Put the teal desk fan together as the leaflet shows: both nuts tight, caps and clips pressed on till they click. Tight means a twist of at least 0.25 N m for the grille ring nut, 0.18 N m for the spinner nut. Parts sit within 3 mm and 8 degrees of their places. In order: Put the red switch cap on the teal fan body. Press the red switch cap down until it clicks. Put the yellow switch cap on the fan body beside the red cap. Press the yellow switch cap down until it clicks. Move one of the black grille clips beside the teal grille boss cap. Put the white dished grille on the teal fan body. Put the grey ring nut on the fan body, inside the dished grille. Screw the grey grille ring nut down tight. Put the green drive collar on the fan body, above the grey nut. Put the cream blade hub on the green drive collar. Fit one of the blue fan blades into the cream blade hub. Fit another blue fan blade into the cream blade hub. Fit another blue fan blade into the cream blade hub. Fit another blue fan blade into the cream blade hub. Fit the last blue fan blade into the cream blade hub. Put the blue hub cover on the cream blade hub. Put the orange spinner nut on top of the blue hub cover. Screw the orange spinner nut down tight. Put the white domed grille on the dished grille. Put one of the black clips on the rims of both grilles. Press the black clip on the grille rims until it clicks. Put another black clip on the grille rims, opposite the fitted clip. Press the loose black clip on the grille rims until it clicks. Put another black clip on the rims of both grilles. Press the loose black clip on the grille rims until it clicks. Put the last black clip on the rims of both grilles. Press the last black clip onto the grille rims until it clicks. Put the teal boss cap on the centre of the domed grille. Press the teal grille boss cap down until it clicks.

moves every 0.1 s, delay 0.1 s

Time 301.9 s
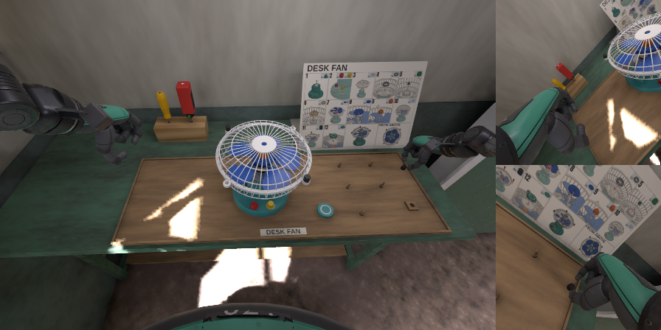C549 R637642371500600500495500600010t515529624i515564626m506544574r490540566l478539559e610560278 L437587331500600500479500402014t518474607i517432608m506457574r490460566l479461559e374537243 E500549

R500508500t500505500i501494500
Rt500505500i501494500
Rt501502499i501496499
Rt501505498i501493497m500500497r500500498l500500498
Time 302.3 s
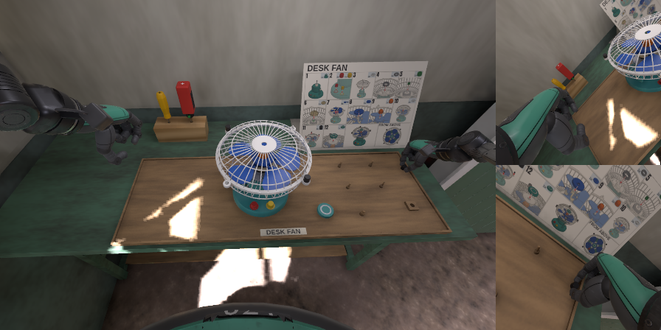C549 R637645372500600500494500600004t515533625i516559627m506544574r490540566l478539559e608562279 L437587331500600500479500402014t518474607i517432608m506457574r490460566l479461559e374537243 E500549

Rr500500497l501500497
Rt501509498i501493498m500500497
R499498500m500500497r500500497l501501497
R498488500500499500500
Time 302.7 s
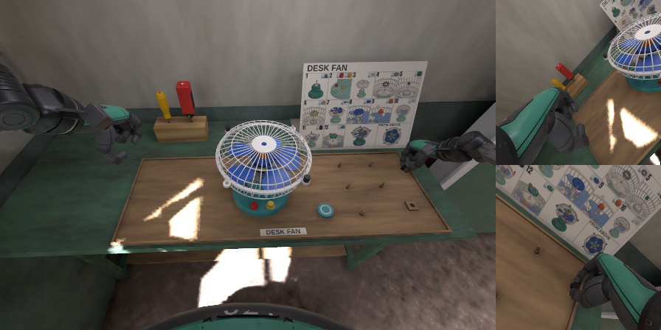C550 R637645372500600500494500600003t515533624i516558626m506544571r490540563l479539557e608562279 L437587331500600500479500402014t518474607i517432608m506457574r490460566l479461559e374537243 E500549

R495477501500498500500t500507498i501492498m500500497r500501497
R483469501500495500500m500500497l500501498e521475486
R468468501500491500500e519473486
R456469501500489500500
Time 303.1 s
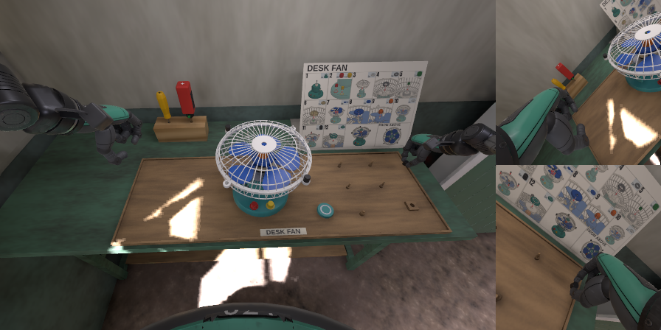C550 R632636372500600500489500599003t514533624i516558626m506544568r490541560l479541554e616553274 L437587331500600500479500402014t518474607i517432608m506457574r490460566l479461559e374537243 E500549

R449470502500489500500
R446473502500489500500
R446475503499488501500
R446476504499488501500
